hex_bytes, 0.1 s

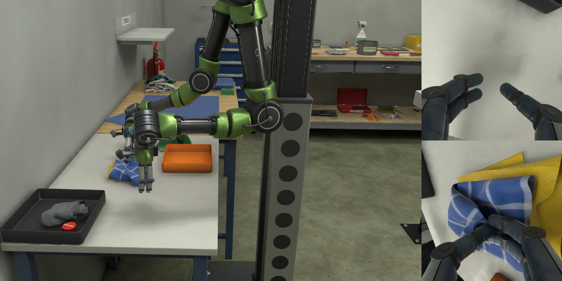R -321 647 1411, 0 78 -62, 1 62 78, 0, tips 0 -5 143, 12 4 146, -12 0 143. L -206 585 1089, -6 100 0, -27 -1 96, 23, tips 0 20 145, 12 -20 146, -12 -20 146. Base. Camera 686, 0 37 93, 100 -1 0

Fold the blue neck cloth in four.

800800800800800800FFF8008008008008008008008008007F18B78218027EF891D08800800800800800800800800800800800800
